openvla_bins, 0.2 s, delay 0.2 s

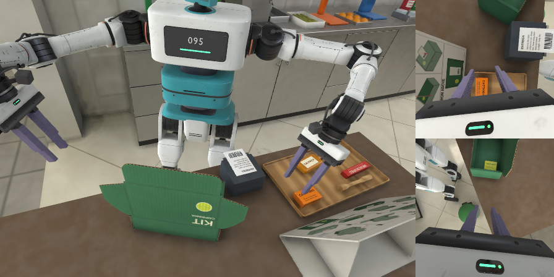R -395 32 642, 30 72 63, -15 69 -71, 37. L 277 134 765, -34 81 47, -54 -58 60, 61. Base. Camera 1502, 6 -74 -67

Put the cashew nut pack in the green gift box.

128 128 128 128 128 128 73 141 136 138 128 133 133 122 128 128 128
